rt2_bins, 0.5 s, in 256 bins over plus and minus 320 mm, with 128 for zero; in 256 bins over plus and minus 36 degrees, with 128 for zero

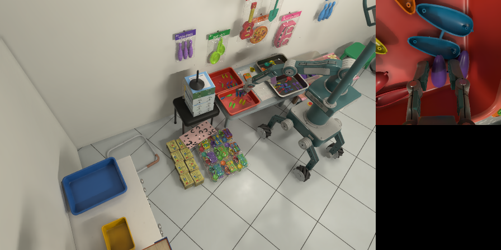R 544 333 419, 25 -2 -97, 94 -21 25, 23. Base. Camera -493 1621 2307, 45 -31 -84, -53 -85 2

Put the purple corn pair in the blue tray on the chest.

0 128 128 128 127 127 128 207 128 128 128
